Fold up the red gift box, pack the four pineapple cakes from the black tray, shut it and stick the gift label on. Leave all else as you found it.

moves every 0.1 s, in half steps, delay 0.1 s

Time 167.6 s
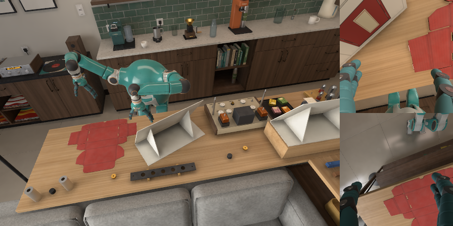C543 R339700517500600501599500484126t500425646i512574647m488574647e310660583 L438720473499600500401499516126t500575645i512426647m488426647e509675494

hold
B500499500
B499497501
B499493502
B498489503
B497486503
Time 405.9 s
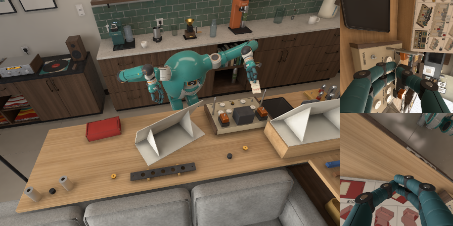C543 R468709501521597486568496573000t500496645i512504646m488505646e403686549 L631696527512556418508417445000t500506646i512492646m488493647e659684639

B490469502
B490468503
B489467503
B489466502
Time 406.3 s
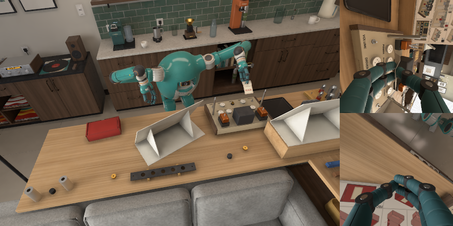C543 R455709500521597486567496574000t500496645i512504646m488505646e390686547 L617696527512556418508417445000t500506646i512492646m488493647e645684639

B489465502
B489464502
B488462503
B488462503
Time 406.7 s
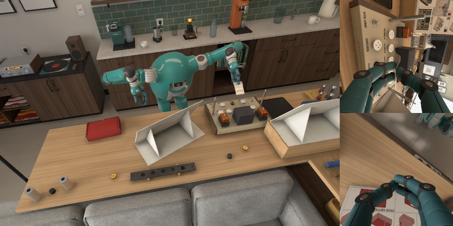C543 R438709498521597486567496574000t500496645i512504646m488505646e370686544 L600696526513556418509417445000t500506646i512492646m488493647e625684638

B487462503
B487461502
B487460502
B487459503
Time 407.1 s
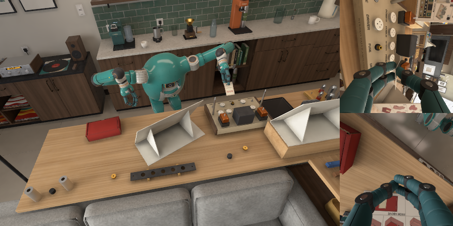C543 R424709496521597486566496575000t500496645i512504646m488505646e358686543 L585696526513556418509417445000t500506646i512492646m488493647e612684638

B487459503
B487459503
B487459503
B487459503
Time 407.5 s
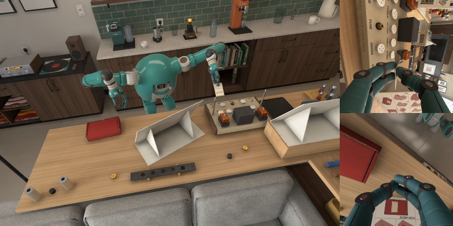C543 R404709493521597487566496575000t500496645i512504646m488505646e335686539 L565696525514556418510417445000t500506646i512492646m488493647e588684637

B487459503
B487458503
B487459503
B487460502
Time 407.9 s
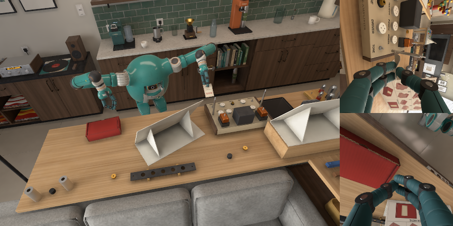C543 R386709491521597487565496576000t500496645i512504646m488505646e318686536 L547696523515556418510417445000t500506646i512492646m488493647e569684636

B487460502
B487460503
B488460503
B488460503
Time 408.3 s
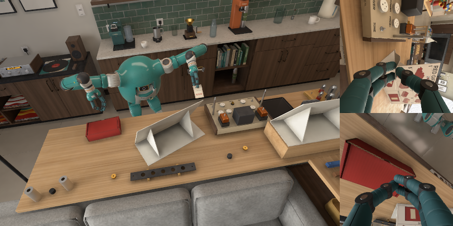C543 R369709488521597487564496577000t500496645i512504646m488505646e300686532 L530696522516556418510417445000t500506646i512492646m488493647e551684635

B488462502
B488463502
B488464503
B488464503
